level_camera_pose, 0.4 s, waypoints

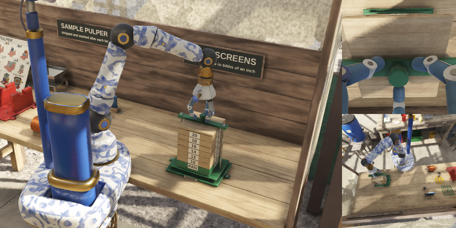R 151 796 1476, -1 100 0, -54 0 84, 44, tips 0 -31 146, 25 14 146, -26 15 146. Base. Camera 1859, 1 47 88, 100 -3 0
R538699619499600500446500584044t500500500i500500500m500500500 B500500500

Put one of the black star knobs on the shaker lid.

R538691619499600500446500584049t500498500i504502501m498501501
